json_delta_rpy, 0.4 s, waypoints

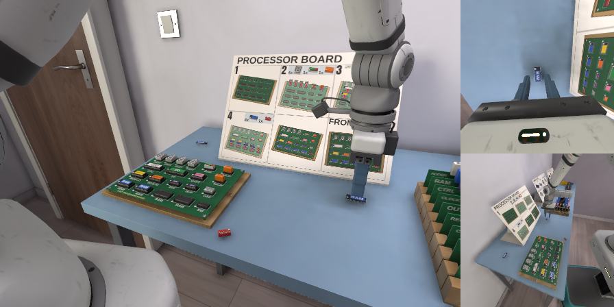R 437 -373 40, -1 0 -100, 96 -27 -1, 29. Base. Camera -12 -221 324, 88 20 -44, 19 -98 -6

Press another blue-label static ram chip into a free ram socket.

{"arm": {"position": {"x": 0.0, "y": -1.5, "z": -13.4}, "rotation": {"roll": 0.3, "pitch": -0.4, "yaw": -0.5}}}
